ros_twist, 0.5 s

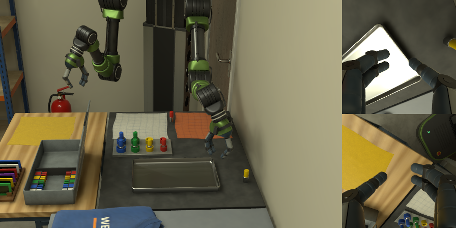R 440 -242 988, 0 0 -100, -86 51 0, 40, tips 0 -29 145, 12 28 146, -12 28 146. L 652 512 917, -2 -5 -100, 30 95 -6, 32, tips 0 25 145, 12 -24 146, -12 -24 147. Base. Camera 2124 862 1868, -83 -31 -46, -36 93 2

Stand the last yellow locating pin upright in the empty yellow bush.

right_twist: {linear: {x: 0.000, y: 0.001, z: 0.000}, angular: {x: 0.00, y: 0.00, z: 0.00}}
right_gripper: {position: 0.040}
right_thumb: {thumb_x: 0.000, thumb_y: 0.000, thumb_z: 0.000}
right_index: {index_x: 0.000, index_y: 0.000, index_z: 0.000}
right_middle: {middle_x: 0.000, middle_y: 0.000, middle_z: 0.000}
left_twist: {linear: {x: 0.019, y: 0.199, z: -0.021}, angular: {x: 0.00, y: 0.00, z: 0.10}}
left_gripper: {position: 0.032}
left_thumb: {thumb_x: 0.000, thumb_y: 0.000, thumb_z: 0.000}
left_index: {index_x: 0.000, index_y: 0.000, index_z: 0.000}
left_middle: {middle_x: 0.000, middle_y: 0.000, middle_z: 0.000}
cmd_vel: {linear: {x: 0.000, y: 0.000}, angular: {z: 0.000}}
